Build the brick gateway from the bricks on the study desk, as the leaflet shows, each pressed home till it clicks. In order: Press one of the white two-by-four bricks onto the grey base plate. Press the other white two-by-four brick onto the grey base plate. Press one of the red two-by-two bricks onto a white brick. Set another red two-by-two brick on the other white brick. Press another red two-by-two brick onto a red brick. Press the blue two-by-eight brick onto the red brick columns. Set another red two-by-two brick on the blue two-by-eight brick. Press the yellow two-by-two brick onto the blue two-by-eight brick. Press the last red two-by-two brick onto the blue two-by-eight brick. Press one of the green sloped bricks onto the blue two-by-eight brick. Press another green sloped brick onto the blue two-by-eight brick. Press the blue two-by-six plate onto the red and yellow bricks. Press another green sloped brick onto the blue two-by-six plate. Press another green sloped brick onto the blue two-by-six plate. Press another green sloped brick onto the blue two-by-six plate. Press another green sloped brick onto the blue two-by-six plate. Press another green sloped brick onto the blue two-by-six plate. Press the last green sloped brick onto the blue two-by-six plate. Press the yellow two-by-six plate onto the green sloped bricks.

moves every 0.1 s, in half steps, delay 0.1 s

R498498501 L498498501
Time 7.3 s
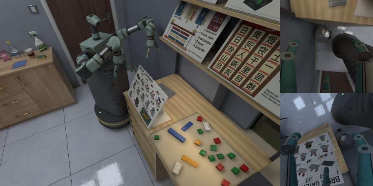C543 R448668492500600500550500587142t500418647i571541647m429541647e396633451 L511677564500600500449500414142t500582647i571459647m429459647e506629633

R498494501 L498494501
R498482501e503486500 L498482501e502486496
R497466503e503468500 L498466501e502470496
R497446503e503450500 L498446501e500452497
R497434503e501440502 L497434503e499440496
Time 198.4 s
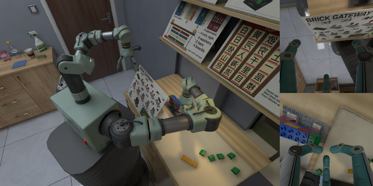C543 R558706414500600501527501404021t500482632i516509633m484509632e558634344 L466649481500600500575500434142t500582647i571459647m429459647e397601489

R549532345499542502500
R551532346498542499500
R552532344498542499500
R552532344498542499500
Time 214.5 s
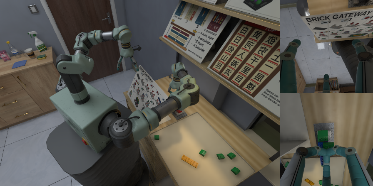C543 R547701450500600500599500485000t500495632i505504632m495504632e545629381 L466649481500600500575500434142t500582647i571459647m429459647e397601490

R508482458500506500500t500488501i509505500m491504500
R517492423502514501500t500488502i510506501m490506501
R526510390500522500500t500491503
R536524364500532500500
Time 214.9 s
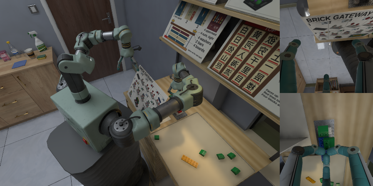C543 R548699445500600500598500482011t500485632i511506631m489506631e549628375 L466650481500600499575500434142t500582647i571459647m429459647e397601490

R540532348500542500500
R542534341500548500500
R541534340500552500500
R539534339500556500500
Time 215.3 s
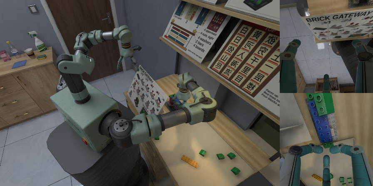C543 R555704422500600500593500463020t500482633i515509632m485509633e557630353 L466649481500600500575500434142t500582647i571459647m429459647e397601490

R539534339499558502500
R539534339499560502500
R539534339499558502500
R539534339498556499500
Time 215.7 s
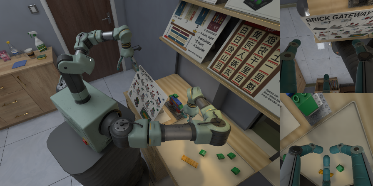C543 R562710397500600501576500435020t500482633i516509632m485509633e559634328 L466649481500600500575500434142t500582647i571459647m429459647e397601490

R541534340498554499500
R539532344498550499500
R537532349500544500500
R533528365500534500500
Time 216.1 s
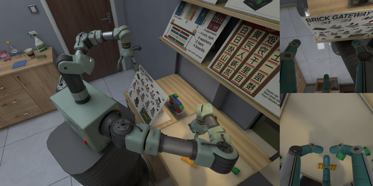C543 R569716371500600500553500415020t500482633i516509632m485509633e555636304 L466649481500600500575500434142t500582647i571459647m429459647e397601490

R528526384500526500500
R519530417498516499500
R511532450
R503526475
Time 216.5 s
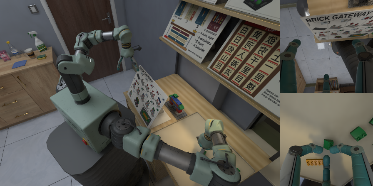C543 R574721351500600500538501407020t500482633i516509632m485509633e549636290 L466649480500600500575500434142t500582647i571459647m429459647e397601490

hold
hold
hold
hold
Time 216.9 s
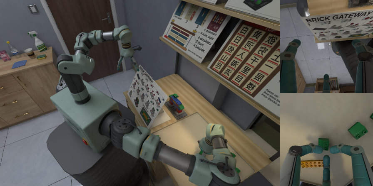C543 R575725348500600500537500407020t500482633i516509632m485509633e548636289 L466650481500600500575500434142t500582647i571459647m429459647e397601490

hold
R497496501
R497496503
R496496505
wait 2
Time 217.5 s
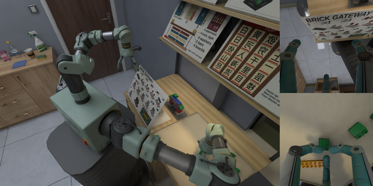C543 R575725348500600500537500407020t500482633i516509632m485509633e549636289 L466649481500600500575500434142t500582647i571459647m429459647e397601490

hold
hold
R496508499
R496518499500502500500
R496518499
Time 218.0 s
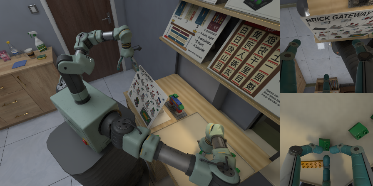C543 R574725348500600500537500407020t500482633i516509632m485509633e549636289 L466649481500600500575500434142t500582647i571459647m429459647e397601490

hold
hold
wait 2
Rt500506500i496498500m504497500
hold
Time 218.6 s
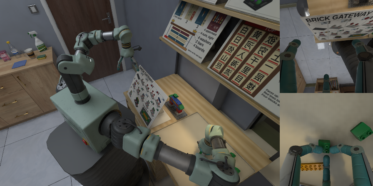C543 R574727348500600500536500407020t500482633i516509632m485509633e549637290 L466649481500600500575500434142t500582647i571459647m429459647e397601490

Rt500505500i496498500m504497500
Rt500505500i496497500m505497500
Rt500505500i496497500m505497500
Rt500505500i496497500m505497500
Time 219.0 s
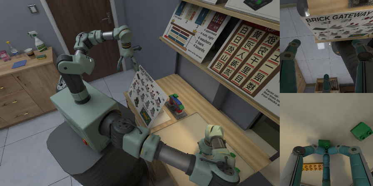C543 R574727348500600500536500407008t500489633i511507633m489506633e549637290 L466649481500600500575500434142t500582647i571459647m429459647e397601490

Rt500501499i499500499m501500499
Rt500502498i497498497m503498497
Rt500503496i495497495m505497495
hold
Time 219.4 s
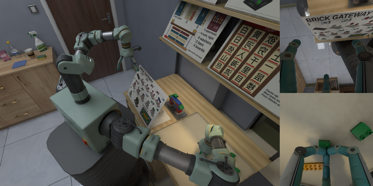C543 R574727348500600500536500407004t500491633i510505633m492505633e549637290 L466649481500600500575500434142t500582647i571459647m429459647e397601490

Rt500504497i494497496m506497496
Rt500505497
R497488501i493497496
R497470501m507497495
R496450509501502498500
R491434522501506498500
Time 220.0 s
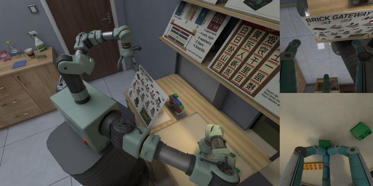C543 R574726348500600500536500407004t500491632i510506633m492505633e549637290 L466650481500600500575500434142t500582647i571459647m429459647e397601490

R484430554500518500500
R475438593500538500500
R465448628500558500500
R461454646500578500500
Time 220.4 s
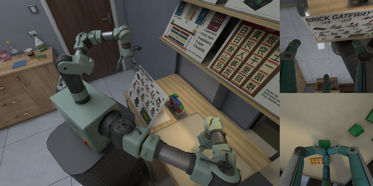C543 R573716355500600500528500404004t500491632i510506633m492505633e550635292 L466649480500600500575500434142t500582647i571459647m429459647e397601490

R459456651500590500500
R459456651500600500500
R457456651500608500500
R457456651500614500500e520506643
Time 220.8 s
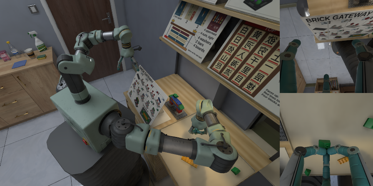C543 R567709379500600500482500402004t500491632i510506633m492505633e557637311 L466650481500600500575500434142t500582647i571459647m429459647e397601490

R456456652500616500500e511506650
R458456653500614500500e501504653
R458456653500610500500
R459458651501606498500
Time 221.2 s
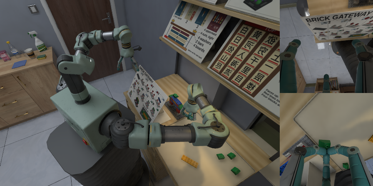C543 R560703404500600500427500432004t500491632i510506633m492505633e559638334 L466649481500600500575500434142t500582647i571459647m429459647e397601490

R458460647501596498500
R458460642501584498500
R464468627502566501500i493495494
R469480608502548501500
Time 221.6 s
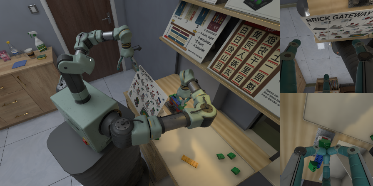C543 R554697428500600500402500480004t500491632i510506633m492505633e555638358 L466650481500600500575500434142t500582647i571459647m429459647e397601490

R479500576503528499500
R485520544501514498500
R494528517
R497522503
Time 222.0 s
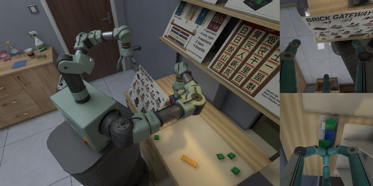C543 R550696443500600500400500502004t500491632i510506633m492505633e550638372 L466650481500600500575500434142t500582647i571459647m429459647e397601490

hold
hold
hold
hold
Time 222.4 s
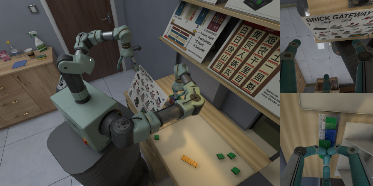C543 R550699444500600500400500502004t500491633i510506633m492505633e549640373 L466649481500600500575500434142t500582647i571459647m429459647e397601490

hold
hold
R500498496
hold
R500498496
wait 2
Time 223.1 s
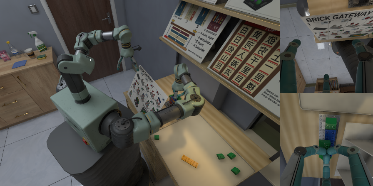C543 R550699444500600500400500502004t500491633i510506633m492505633e549640373 L466650481500600500575500434142t500582647i571459647m429459647e397601490

R497498503496500499500
R497500507494498498500
R495502507494498498500
R497502501
R498502499
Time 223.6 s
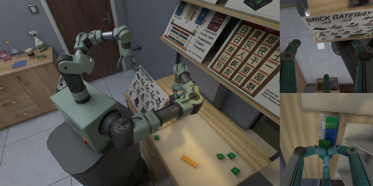C543 R550699445501600498400501502004t500491633i510506633m492505633e548639375 L466650481500600500575500434142t500582647i571459647m429459647e397601490

R499502497
R499504497t500504497
R499504497
hold
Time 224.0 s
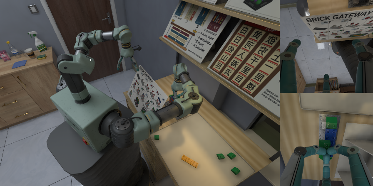C543 R550700445501600497400501502004t500491633i510506633m492505633e548640375 L466649481500600500575500434142t500582647i571459647m429459647e397601490

hold
R499504497
hold
hold
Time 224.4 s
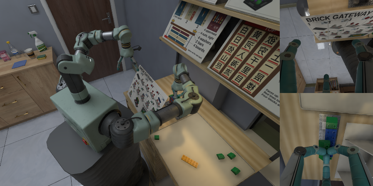C543 R550700445501600497400502502004t500491632i510505632m492505632e548640375 L466649481500600500575500434142t500582647i571459647m429459647e397601490

R497498497
R497494497
R498492499
R498492499498502499500
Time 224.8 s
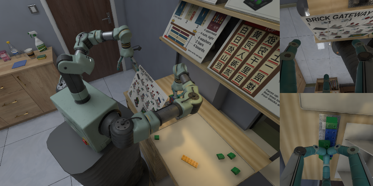C543 R550700445501600497400501501004t500491632i510505632m492505632e548640375 L466650481500600500575500434142t500582647i571459647m429459647e397601490

R498494499
R497498497
R499500497
R499502497
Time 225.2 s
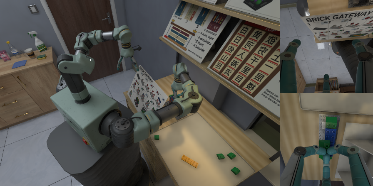C543 R550699445502600496400502502004t500491632i510505632m492505632e548639376 L466650481500600500575500434142t500582647i571459647m429459647e397601490

R499504497
R499504497
hold
hold
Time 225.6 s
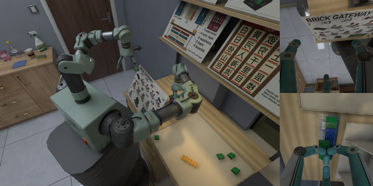C543 R550700445502600496400502502004t500491632i510505632m492505632e548639376 L466649481500600500575500434142t500582647i571459647m429459647e397601490

R499502497
R499504497
hold
hold
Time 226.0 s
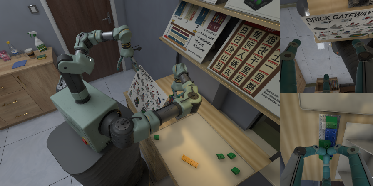C543 R550700445502600497400502502004t500491632i510505632m492505632e547640376 L466649481500600500575500434142t500582647i571459647m429459647e397601490

R499500497t500502499i496498497m503499498
R499498497t500500501i499500500m501500500
Rt500498500i501501500m499501500
R499496497t500497500i503502500m497502500
R499490497t500495500i504502500m496502500
R500482496i502501500
Rm497501500
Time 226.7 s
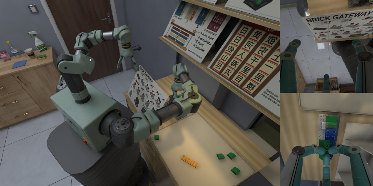C543 R550700445502600496400502502011t500487633i513507632m489506632e547639376 L466650481500600500575500434142t500582647i571459647m429459647e397601490

R499488497t500499500
Rm499501500
hold
hold
hold
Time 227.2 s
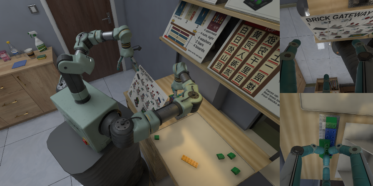C543 R550698445502600496400502502013t500485633i513507632m487507632e548638376 L466650481500600500575500434142t500582647i571459647m429459647e397601490

R500498489504500501500t500505500i496498500m504498500
R503498482507500503500
R503498482507500503500t500505500i496498500m504498500
R501498487t500505500i496498500m504498500
R498502493t500505500i496498500m504498500
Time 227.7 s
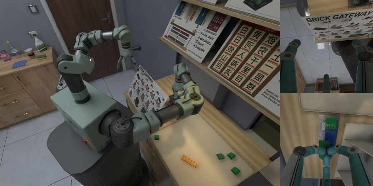C543 R550698443501600499400501502005t500490633i509505632m491506632e549639373 L466650481500600500575500434142t500582647i571459647m429459647e397601490

R499508497t500504500i496498500m504497500
R499514497t500501500i498498500m502498500
R499518497t500506495i492495494m507495494
R499520497t500513490i483490485m516490485
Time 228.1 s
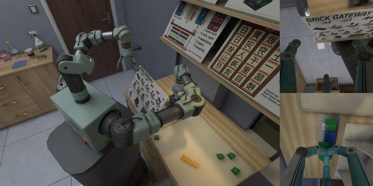C543 R550699443500600500400500502000t500493634i507505634m493505634e550640372 L466649481500600500575500434142t500582647i571459647m429459647e397601490

R499520497t500520483i476486474m524486474
R498518499t500520483i476486473m524486474
Ri477486475m523486475
Rt500518485i477486476m523486476
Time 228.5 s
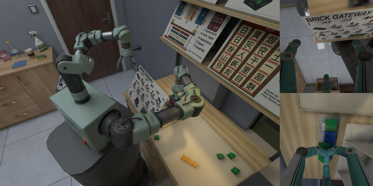C543 R550701443500600500400500502000t500495631i506504631m494504631e549641372 L466649481500600500575500434142t500582647i571459647m429459647e397601490

Rt500519484i477486475
Rm523486475
hold
R499508497t500516486i479487478m521487478
R499494497t500505493i490493489m510493489
R502484490500498500500t500492500i504502499m496502499
R507478477500496500500t500487502i510505502m490505502
